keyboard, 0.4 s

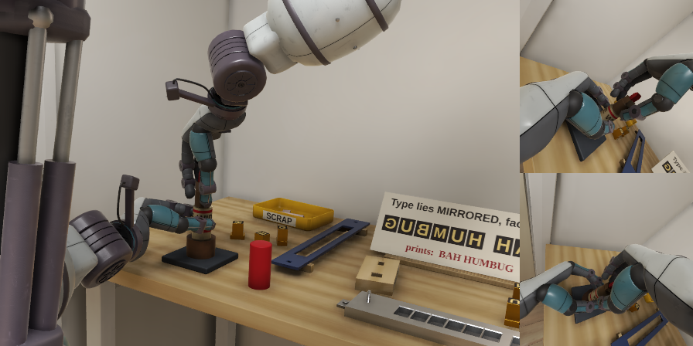R -93 237 972, 1 100 0, -36 0 93, 40, tips 21 28 153, 33 89 155, 9 88 154. L -97 289 967, 82 17 54, 55 -1 -84, 27, tips 21 -33 153, 30 -80 155, 6 -81 155. Base. Camera 366, 1 20 98, 100 -5 0

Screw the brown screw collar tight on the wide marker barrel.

R> q34 x19 thumb 0 5 0 index 0 -11 0 middle 0 -12 0 L> x15
